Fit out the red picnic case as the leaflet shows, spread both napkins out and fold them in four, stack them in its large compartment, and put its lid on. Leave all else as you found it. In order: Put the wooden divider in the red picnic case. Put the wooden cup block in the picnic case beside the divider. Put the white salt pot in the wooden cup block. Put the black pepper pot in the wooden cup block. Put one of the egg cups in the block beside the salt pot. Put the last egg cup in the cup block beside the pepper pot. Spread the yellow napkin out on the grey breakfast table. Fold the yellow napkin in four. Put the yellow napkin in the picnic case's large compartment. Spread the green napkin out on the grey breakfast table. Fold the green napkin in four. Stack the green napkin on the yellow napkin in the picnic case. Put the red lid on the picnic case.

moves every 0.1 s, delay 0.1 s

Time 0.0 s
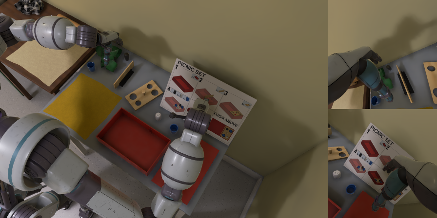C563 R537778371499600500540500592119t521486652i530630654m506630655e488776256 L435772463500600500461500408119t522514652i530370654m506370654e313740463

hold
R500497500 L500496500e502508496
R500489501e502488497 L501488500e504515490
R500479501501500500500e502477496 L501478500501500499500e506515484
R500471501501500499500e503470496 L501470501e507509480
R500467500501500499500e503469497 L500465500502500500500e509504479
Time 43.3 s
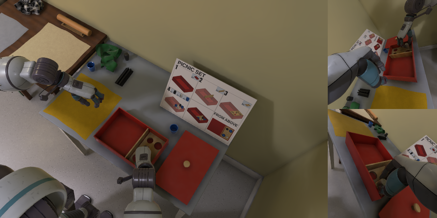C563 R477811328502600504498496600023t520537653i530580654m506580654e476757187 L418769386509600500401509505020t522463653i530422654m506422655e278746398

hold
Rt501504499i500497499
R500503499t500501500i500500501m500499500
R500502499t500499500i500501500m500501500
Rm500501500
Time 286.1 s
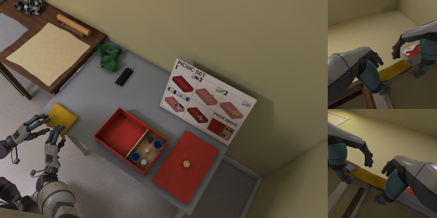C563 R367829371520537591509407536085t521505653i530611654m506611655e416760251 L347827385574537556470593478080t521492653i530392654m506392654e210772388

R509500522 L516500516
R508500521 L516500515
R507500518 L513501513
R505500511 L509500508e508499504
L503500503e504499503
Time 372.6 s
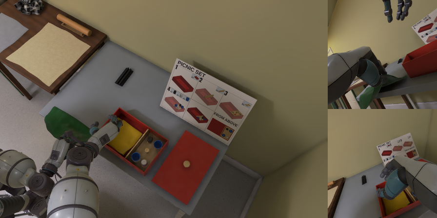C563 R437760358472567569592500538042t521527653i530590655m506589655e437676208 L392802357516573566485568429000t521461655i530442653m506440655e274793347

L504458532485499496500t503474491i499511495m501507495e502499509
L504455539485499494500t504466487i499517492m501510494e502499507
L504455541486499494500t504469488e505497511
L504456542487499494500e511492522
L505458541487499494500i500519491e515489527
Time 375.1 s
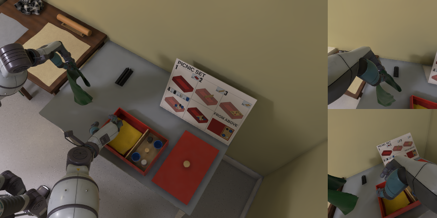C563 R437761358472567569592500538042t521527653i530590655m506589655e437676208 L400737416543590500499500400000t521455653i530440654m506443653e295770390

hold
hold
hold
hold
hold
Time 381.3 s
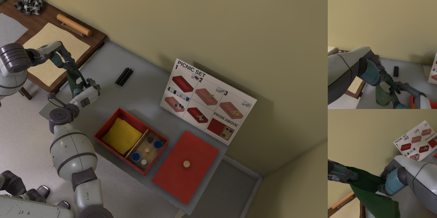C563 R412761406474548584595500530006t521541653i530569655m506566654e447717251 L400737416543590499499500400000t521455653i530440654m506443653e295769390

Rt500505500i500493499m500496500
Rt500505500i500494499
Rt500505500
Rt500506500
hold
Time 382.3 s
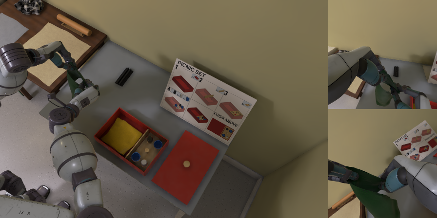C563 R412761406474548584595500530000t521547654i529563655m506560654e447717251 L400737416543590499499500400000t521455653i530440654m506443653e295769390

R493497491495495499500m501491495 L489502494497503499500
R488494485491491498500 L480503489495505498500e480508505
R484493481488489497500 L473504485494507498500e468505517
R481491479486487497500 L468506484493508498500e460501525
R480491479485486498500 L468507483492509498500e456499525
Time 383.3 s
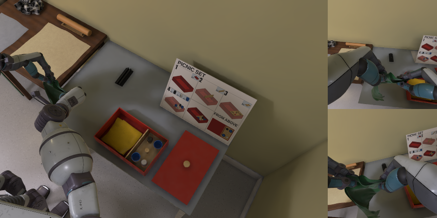C563 R395755386455577544578511561000t521547654i530564655m505559654e451696243 L375741400546584470475480405000t520455653i530440654m506443653e263774399

R477492480485486498500 L471508481492509498500e466511492
R477491481485486498500 L472507481492509498500e460502502
R476491482485486497500 L473508481492508498500e458501501
R476492482485486497500 L473509480491508497500e461506492
R475491482485485497500 L474508479491509497500e465510484
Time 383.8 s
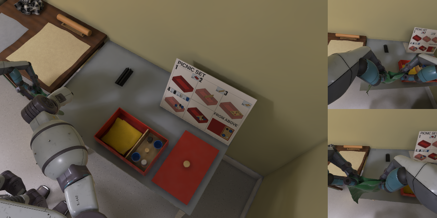C563 R383751375452587513563524573000t521548654i530564655m505559654e453692249 L361745389545576453461470413000t520455653i530440654m506442653e244777396

R477495483485486498500 L476510481492509497500
R479500486485486498500 L479513483492508498500
R484517489488490499500 L484527488493506499500m501507496
R489536493493495500500 L490541493495503500500
R495552497496499501500e499518507 L496553498497501501500
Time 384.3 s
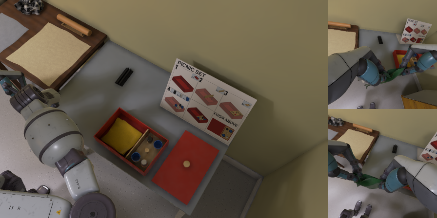C563 R374756367454588486550538578000t521548654i530564655m505559654e454693259 L352756381541568440450461422000t520455653i530439654m505443653e227782385

R500556501e498520508 L502554502498500501500
R507555510498500501500e498520511 L508554510
R512554518e498522514 L512553519499500501500
R517549526499500501500e497520519 L516549526499500501500
R520548529499500501500e497519521 L519547529499499501500
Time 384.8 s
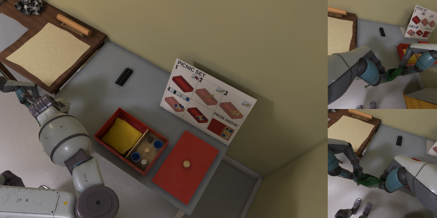C563 R377783372453586483549542576000t521548654i530564655m505559654e453703266 L355782387539567437450458424000t520455653i530439654m505443653e218784377

R522544533e497518524 L521544531499499501500
R523541534500500500500 L523541534
R524537536499501500500 L524538537499499501500
R526533540499501501500 L526533540
R529528544e494511534 L528527543499499501500
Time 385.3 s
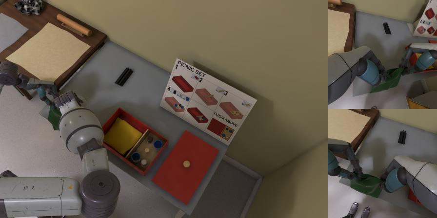C563 R388803390451585481548545575000t521548654i530564655m505559654e451712279 L366802404538566436451455425000t520455653i530439654m505443653e227785380

R530524545499500500500 L530524545
R530520546 L531520546
R530519545499500500500 L530520545500499501500
R526517538 L526516539
R520512530e492505525 L521511531
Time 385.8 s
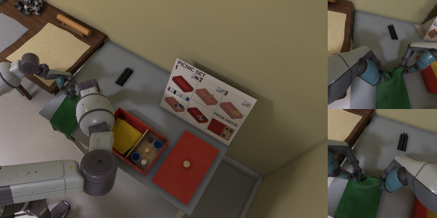C563 R402814412450584478547548574000t521548654i530564655m505559654e446717298 L380813425537565434452453426000t520455653i530440654m505443653e244782389

R512507518 L512506519
L505501508
L501500501500500500500
R499500499500501500500 L500499499
hold
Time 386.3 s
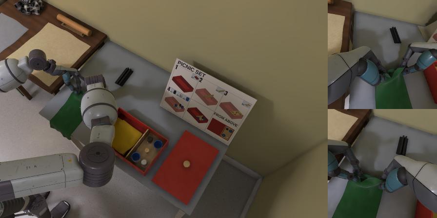C563 R405815416450584479548547574000t521548654i530564655m505559654e445718301 L383815430537565434452453426000t520455653i530440654m505443653e249780391

R500501501500500500500
R500501500
hold
hold
hold
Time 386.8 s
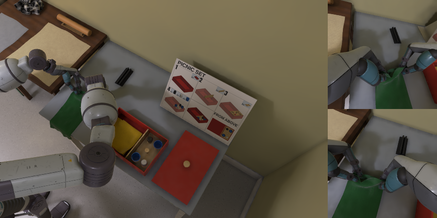C563 R405816416450584479548547574000t521548654i530564655m505559654e445718301 L383815430537565434452453426000t520455653i530440654m505443653e248781391

hold
R500500500
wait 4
R502497500 L500497504
R504493499501500499500 L500493507501500500500
R500486494506500496500 L496486502506500496500
R494482487511500493500 L492483491511500492500
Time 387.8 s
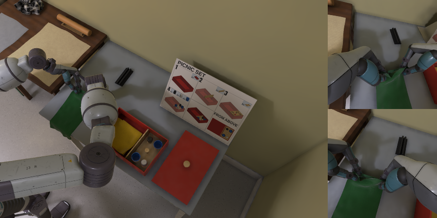C563 R406814416451585480548546575000t521548654i530564655m505559654e446717299 L383813432538566435452454425000t520455653i530440654m505443653e248780392

R489480481515500491500 L488481483515500490500
R487478480516500490500 L487478480516500490500
R486478478516500490500e506497461 L486478478516500489500
R484480475515500490500e504500459 L484480476515500489500
R481481470516500490500e502503456 L480481471515500489500
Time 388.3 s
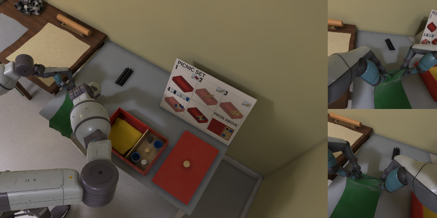C563 R401804408466594503553517583000t520548654i530563655m505559654e449715280 L378803424549573453447483417000t520455653i530440654m505443653e231785381

R477482466516500490500 L478481467515500490500
R476487463516500490500 L476487464515500490500
R477493464516500490500 L477493466515500489500
R479504467516500491500 L479503468515500489500
R480512470516500491500e487521466 L481511471515500489500
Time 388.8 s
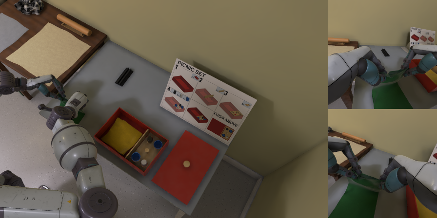C563 R391797393482594529553485583000t520547654i530563655m505559654e447721259 L368797409562574473447515417000t520455653i530440654m505443653e213789361

R481519471515500490500e485523471 L482518472515500489500
R482522473515500490500e484524474 L482521474515500490500
R485521477513500492500e485522479 L485520478513500492500
R489516483510500494500e489517485 L489516483509500494500
R494509491 L495509491505500496500
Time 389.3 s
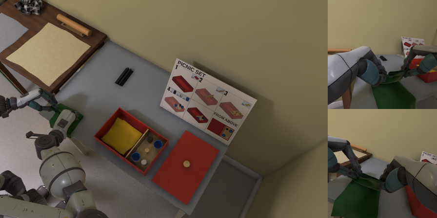C563 R383805381496586551549458576000t520547654i530563655m505559654e440732248 L361804397573568491451542424000t520455653i530440654m505443653e201788340

hold
hold
hold
L499501500
hold
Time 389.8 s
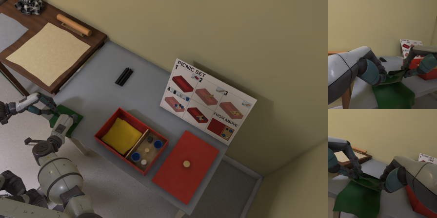C563 R383807380497585553548455575000t520547654i530563655m505559654e440733247 L360806396575566493452545425000t520455653i530440654m505443653e200788338

R500501498 L499501499
R496507492503500498500 L496507493502500499500
R491514483505500496500 L492513486505500497500
R485520475507500495500 L488519479507500495500
R484521472508500495500 L487520477508500494500
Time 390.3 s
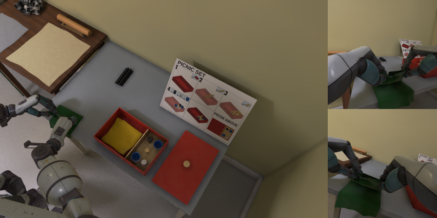C563 R380810376500583556547450573000t520547654i530563655m505559654e437736243 L358810392576565495453550427000t520455653i530440654m505443653e198788331

R485521473508500495500 L487521478508500495500
R488518478507499496500e491511492 L490517483507500496500
R493511488e495505497 L495510491504500497500
R498505496502500499500e499502499 L498504497
R501500500
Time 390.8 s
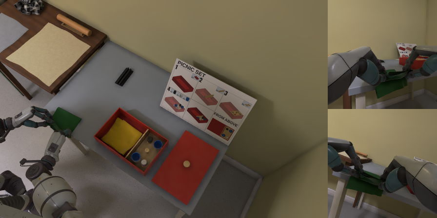C563 R375818366505576565543440567000t520547654i530562655m505559654e433741239 L354817384581559502457561433000t520455653i530440654m505443653e195786321

hold
hold
hold
hold
hold
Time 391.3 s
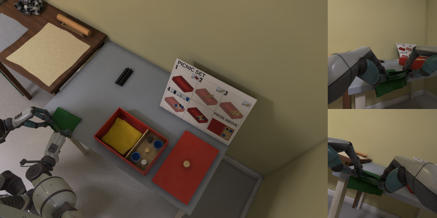C563 R375818366505576565543440567000t520547654i530563655m505559654e433741239 L353817384581559501457560433000t520455653i530440654m505442653e195786321

hold
hold
hold
hold
hold
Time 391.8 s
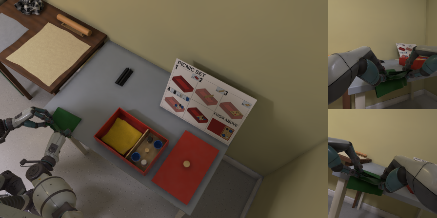C563 R375818366505576565543440567000t520547654i530563655m505559654e433741239 L354817384581559501457560433000t520455653i530440654m505442653e195786321

L500500501
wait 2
Rm502492496 Lm502506496
Rt503519492i499491496m501503499 Lt504484494i500506497m501496500
Rt501491499i500519503m500521502 Lt502511500i500479503m500475503
Rt501469500i500539501m500541501 Lt501532502i500462502m500460504
Rt501461501i500536500m500536502 Lt502537502i499463501m500460501
